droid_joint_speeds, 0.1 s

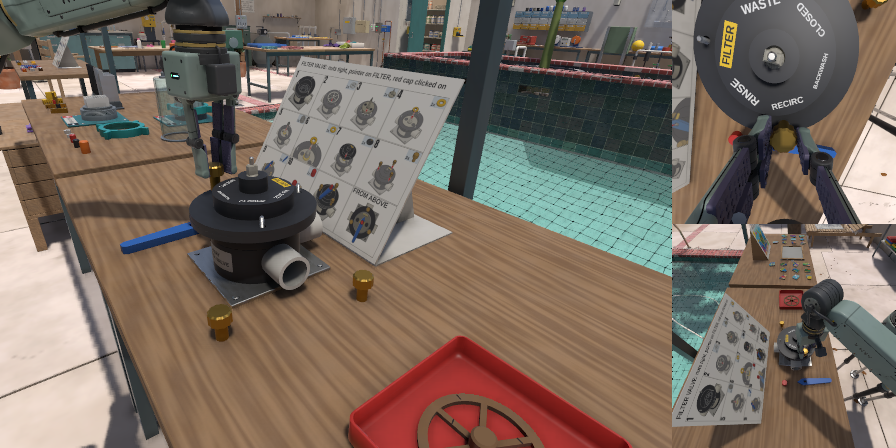R joints -75 114 64 110 57 104 -150, 603 79 146, 0 0 -100, -97 -25 0, 25. Torso joints 568. Camera 395 -466 331, 56 69 -45, 79 -62 3

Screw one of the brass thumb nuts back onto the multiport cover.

[0.08, -0.22, -0.10, 0.01, 0.09, 0.14, 1.95, 0.83, 0.012]
